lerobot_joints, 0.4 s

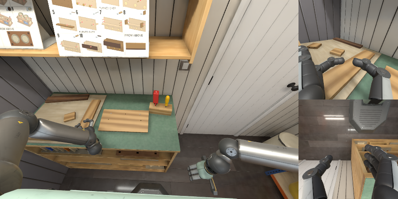R joints 51 66 -99 129 -61 -39 48, 257 -278 902, -1 0 -100, -9 100 0, 83, tips 0 -51 146, 23 50 147, 0 50 147, -23 50 147. L joints 68 45 -137 93 -33 -106 -85, 512 489 982, 72 70 -4, 70 -72 1, 18, tips 0 19 129, 23 -100 132, 0 -16 130, -23 -102 129. Torso joints 915. Base. Head 2 47. Camera 134 3 1641, 68 3 -73, 4 -100 0
{"right_j1.pos": 51.3, "right_j2.pos": 66.4, "right_j3.pos": -98.9, "right_j4.pos": 129.2, "right_j5.pos": -61.1, "right_j6.pos": -38.6, "right_j7.pos": 48.3, "right_grip.pos": 66, "right_thumb_x.pos": 0.0, "right_thumb_y.pos": -50.9, "right_thumb_z.pos": 145.6, "right_index_x.pos": 23.0, "right_index_y.pos": 50.1, "right_index_z.pos": 146.8, "right_middle_x.pos": 0.0, "right_middle_y.pos": 50.2, "right_middle_z.pos": 147.0, "right_ring_x.pos": -23.0, "right_ring_y.pos": 49.9, "right_ring_z.pos": 147.0, "left_j1.pos": 67.9, "left_j2.pos": 44.8, "left_j3.pos": -136.8, "left_j4.pos": 93.1, "left_j5.pos": -32.5, "left_j6.pos": -106.3, "left_j7.pos": -84.6, "left_grip.pos": 14, "left_thumb_x.pos": 0.0, "left_thumb_y.pos": 19.3, "left_thumb_z.pos": 128.8, "left_index_x.pos": 23.0, "left_index_y.pos": -99.5, "left_index_z.pos": 131.9, "left_middle_x.pos": 0.0, "left_middle_y.pos": -16.2, "left_middle_z.pos": 130.4, "left_ring_x.pos": -23.0, "left_ring_y.pos": -102.2, "left_ring_z.pos": 129.1, "t1.pos": 914.6, "forward.pos": 0.0, "left.pos": 0.0, "turn_left.pos": 0.0, "pan.pos": 2.3, "tilt.pos": 47.0}

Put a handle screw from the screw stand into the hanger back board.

{"right_j1.pos": 51.3, "right_j2.pos": 66.5, "right_j3.pos": -98.9, "right_j4.pos": 129.2, "right_j5.pos": -61.2, "right_j6.pos": -38.6, "right_j7.pos": 48.4, "right_grip.pos": 66, "right_thumb_x.pos": 0.0, "right_thumb_y.pos": -50.8, "right_thumb_z.pos": 145.5, "right_index_x.pos": 23.0, "right_index_y.pos": 50.4, "right_index_z.pos": 146.8, "right_middle_x.pos": 0.0, "right_middle_y.pos": 49.8, "right_middle_z.pos": 147.0, "right_ring_x.pos": -23.0, "right_ring_y.pos": 50.3, "right_ring_z.pos": 147.0, "left_j1.pos": 76.3, "left_j2.pos": 51.9, "left_j3.pos": -139.6, "left_j4.pos": 102.1, "left_j5.pos": -33.5, "left_j6.pos": -93.6, "left_j7.pos": -81.2, "left_grip.pos": 12, "left_thumb_x.pos": 0.0, "left_thumb_y.pos": 17.7, "left_thumb_z.pos": 128.4, "left_index_x.pos": 23.0, "left_index_y.pos": -102.4, "left_index_z.pos": 129.1, "left_middle_x.pos": 0.0, "left_middle_y.pos": -14.6, "left_middle_z.pos": 130.3, "left_ring_x.pos": -23.0, "left_ring_y.pos": -102.8, "left_ring_z.pos": 128.6, "t1.pos": 914.0, "forward.pos": 0.0, "left.pos": 0.0, "turn_left.pos": 0.0, "pan.pos": 2.2, "tilt.pos": 47.0}
